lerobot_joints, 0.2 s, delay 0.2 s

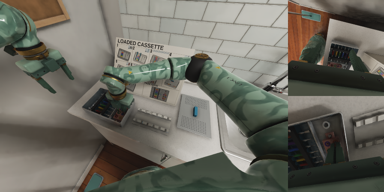R joints 90 8 -94 94 -131 104 89, 422 25 40, 2 -1 -100, -57 -82 0, 3. L joints 100 45 -80 93 140 -130 -29, 509 253 190, 0 1 -100, 82 -57 -1, 78. Torso joints 345. Base. Head -13 50. Camera 139 -17 466, 62 -14 -77, -22 -97 0
{"right_j1.pos": 89.7, "right_j2.pos": 8.3, "right_j3.pos": -94.1, "right_j4.pos": 94.4, "right_j5.pos": -130.8, "right_j6.pos": 103.8, "right_j7.pos": 89.0, "right_grip.pos": 3, "left_j1.pos": 100.1, "left_j2.pos": 45.0, "left_j3.pos": -79.6, "left_j4.pos": 93.0, "left_j5.pos": 139.7, "left_j6.pos": -129.7, "left_j7.pos": -29.5, "left_grip.pos": 71, "t1.pos": 344.6, "forward.pos": 0.0, "left.pos": 0.0, "turn_left.pos": 0.0, "pan.pos": -12.9, "tilt.pos": 50.1}

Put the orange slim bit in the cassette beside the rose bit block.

{"right_j1.pos": 89.7, "right_j2.pos": 8.2, "right_j3.pos": -94.1, "right_j4.pos": 94.6, "right_j5.pos": -130.9, "right_j6.pos": 103.7, "right_j7.pos": 89.3, "right_grip.pos": 16, "left_j1.pos": 100.1, "left_j2.pos": 45.0, "left_j3.pos": -79.6, "left_j4.pos": 93.0, "left_j5.pos": 139.8, "left_j6.pos": -129.7, "left_j7.pos": -29.5, "left_grip.pos": 71, "t1.pos": 344.6, "forward.pos": 0.0, "left.pos": 0.0, "turn_left.pos": 0.0, "pan.pos": -12.8, "tilt.pos": 50.1}
